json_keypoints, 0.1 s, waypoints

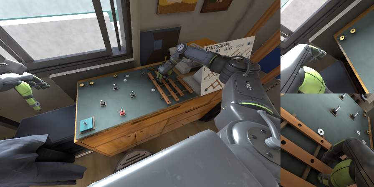R 501 -365 31, 0 0 -100, 1 100 0, 19, tips 15 28 125, 24 63 126, 6 62 126, -10 40 66, -21 39 59. L 440 250 206, 0 0 -100, -100 0 0, 96, tips 15 12 123, 21 -106 124, 4 -106 125, -13 -107 122, -28 -104 102. Base. Head -21 51. Camera 93 -28 499, 58 -23 -78, -36 -93 0
{"right": {"points": [500.6, -365.0, 150.7, 500.8, -384.2, 30.7, 501.1, -345.2, 30.8], "thumb": [15.2, 28.5, 125.5], "index": [24.3, 62.6, 126.1], "middle": [5.9, 62.4, 126.4], "ring": [-9.7, 40.4, 65.6], "little": [-21.1, 38.9, 59.5]}, "left": {"points": [440.1, 250.2, 326.5, 381.9, 250.1, 206.6, 497.9, 250.0, 206.4], "thumb": [15.0, 12.0, 123.1], "index": [21.1, -105.6, 124.2], "middle": [4.0, -106.2, 125.3], "ring": [-12.6, -106.9, 121.5], "little": [-28.1, -104.4, 102.2]}, "base": [0.0, 0.0, 0.000], "head": [-0.372, 0.890]}

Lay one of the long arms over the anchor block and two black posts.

{"right": {"points": [500.6, -365.3, 150.3, 500.8, -376.9, 30.3, 501.1, -352.9, 30.3], "thumb": [16.2, 42.9, 120.4], "index": [22.8, 56.2, 123.6], "middle": [5.9, 56.0, 122.9], "ring": [-9.8, 40.4, 65.4], "little": [-21.0, 39.4, 58.5]}, "left": {"points": [440.0, 250.4, 326.4, 381.9, 250.3, 206.5, 497.9, 250.1, 206.4]}, "base": [-0.1, -0.3, 0.000], "head": [-0.370, 0.891]}
